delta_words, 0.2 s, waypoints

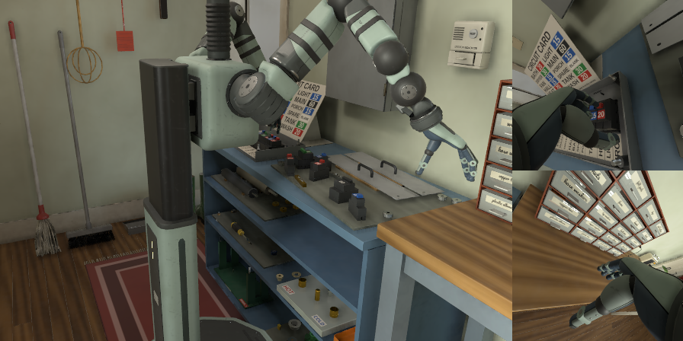R 407 318 896, 0 100 0, 98 0 -21, 81, tips 13 -10 103, 18 89 104, 3 90 105, -11 90 102. L 77 454 1725, 0 100 0, -51 0 -86, 39, tips 12 -4 104, 12 -74 105, 5 -37 62, -9 -34 55. Base. Camera 566, 0 33 94, 100 -1 0

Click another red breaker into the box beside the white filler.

R right 0 tipaway 0 L right 33 up 1 near 108 ccw 22 close 1t500500500i500500500m500500500r500500500 B500500500
